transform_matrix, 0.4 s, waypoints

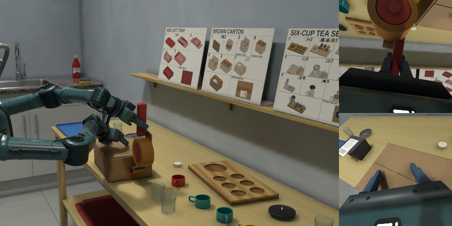R 593 128 119, 63 52 -58, 64 -77 0, 78. L 630 -133 255, 81 15 -57, -8 99 14, 22. Base. Camera 192 -1518 616, 36 91 -21, 93 -36 1
right matrix: 0.443 0.639 0.629 0.593 0.367 -0.769 0.523 0.128 0.818 0.000 -0.576 0.119; gripper: 0.078
left matrix: -0.581 -0.079 0.810 0.630 0.071 0.987 0.148 -0.133 -0.811 0.143 -0.567 0.255; gripper: 0.022
base: 0.000 0.000 0.000

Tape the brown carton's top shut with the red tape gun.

right matrix: 0.458 0.636 0.622 0.593 0.378 -0.772 0.511 0.126 0.805 0.001 -0.594 0.109
left matrix: -0.582 -0.079 0.809 0.630 0.132 0.973 0.190 -0.131 -0.802 0.218 -0.556 0.251; gripper: 0.000
